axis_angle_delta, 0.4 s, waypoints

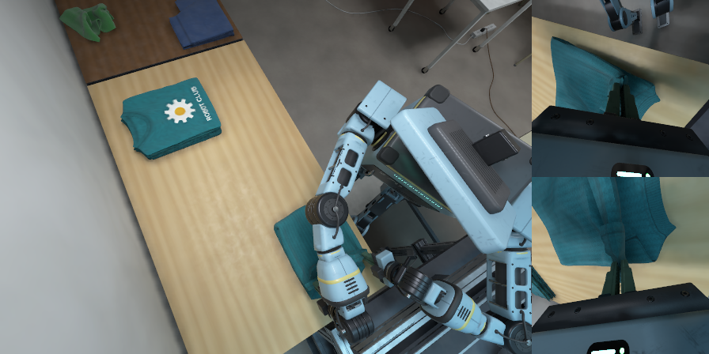R 544 -33 82, -20 -39 -90, 39 81 -43, 5. L 349 59 81, -19 -39 -90, 38 82 -43, 4. Base. Camera 665 -307 1005, -33 -11 -94, -60 79 12

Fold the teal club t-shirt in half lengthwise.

right position: -0.1 -0.1 0.0; rotation: 0.68 -0.70 -0.23 0.3; gripper: 0.0
left position: 0.0 0.0 0.0; rotation: 0.95 -0.30 0.00 0.4; gripper: 0.0
base: 0.0 0.0 0.0
